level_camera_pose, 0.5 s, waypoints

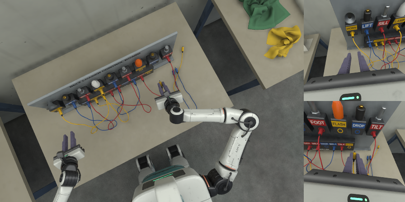R 53 1082 216, -22 71 67, 95 -1 32, 12. L -420 1044 -54, -32 70 63, 89 0 46, 26. Base. Camera 1284, 0 99 12, 100 0 0
R513770304478571567595499532012 L395761236468570563589500546026 B500500500

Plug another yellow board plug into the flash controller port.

R504795313469571563590500544000
